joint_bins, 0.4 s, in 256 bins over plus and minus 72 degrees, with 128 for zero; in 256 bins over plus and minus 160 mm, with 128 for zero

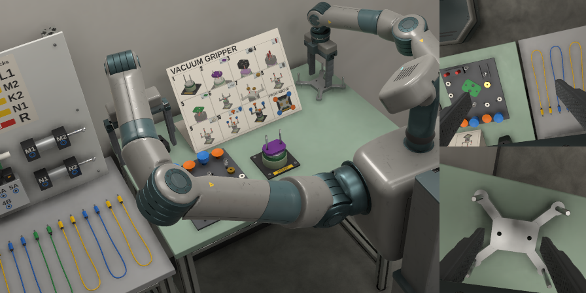R joints 99 12 -113 45 -69 82 -70, 802 -153 41, 0 0 -100, -99 -16 0, 86. L joints 14 121 5 96 125 -104 10, 376 581 353, 2 -3 -100, -3 100 -3, 128. Torso joints 618. Base. Camera -773 725 1355, 71 -21 -67, -37 -92 -11

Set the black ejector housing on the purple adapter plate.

128 128 128 128 128 128 128 171 139 121 117 125 127 129 127 255 127 128 128 128
